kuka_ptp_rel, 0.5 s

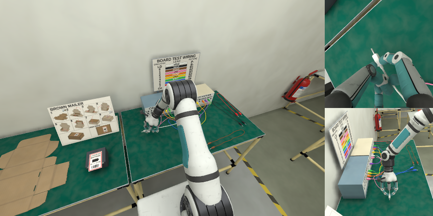R joints 5 49 93 41 50 55, 631 79 939, -1 50 -87, 1 -87 -50, 39, tips 0 28 100, 11 -2 143, 16 22 109, -16 22 108, -11 -1 144. Torso joints 780. Base. Camera 22 160 1731, 69 -24 -68, -32 -95 0

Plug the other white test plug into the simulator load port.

PTP_REL {A1 0.04, A2 -0.45, A3 0.40, A4 -0.03, A5 -0.53, A6 0.61}
GRIP(39.4)
